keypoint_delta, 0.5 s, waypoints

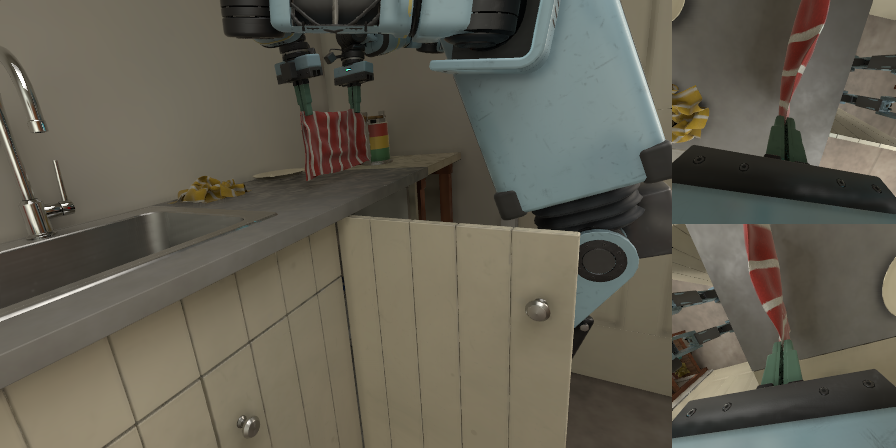R 63 -46 1097, -5 100 -8, -79 1 62, 2. L -69 -49 926, 6 99 9, 79 0 -61, 2. Base. Camera 1064, -3 26 96, 99 12 0

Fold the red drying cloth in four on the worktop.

R511505495504499496511500490 L511505494505499496512501490 B500500500
